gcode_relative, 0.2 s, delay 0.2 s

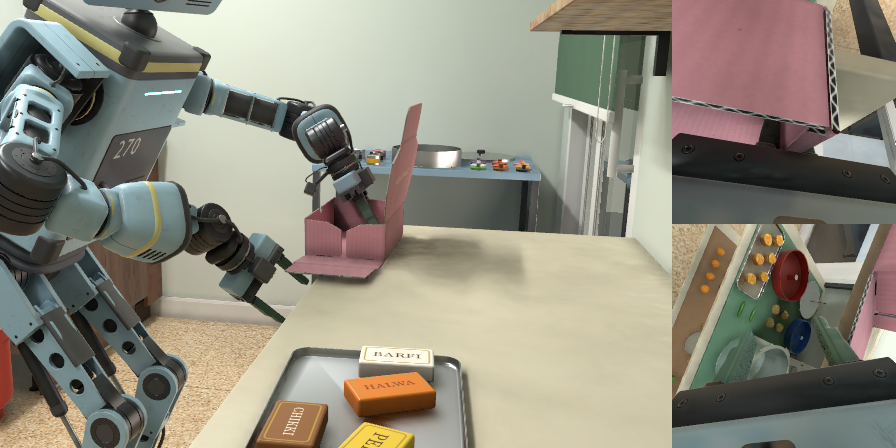R 478 -187 766, 56 49 -67, 39 56 74, 70. L 585 119 843, 53 -2 -85, 3 100 0, 9. Base. Camera 799 -1396 1168, -19 96 -21, 98 20 2

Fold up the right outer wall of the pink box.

T1 G91 G1 X5.8 Y6.8 Z29.7 A-0.5 B-0.6 C1.0 S69.9
T2 G91 G1 X0.3 Y0.1 Z0.9 A0.0 B0.0 C0.0 S1.6
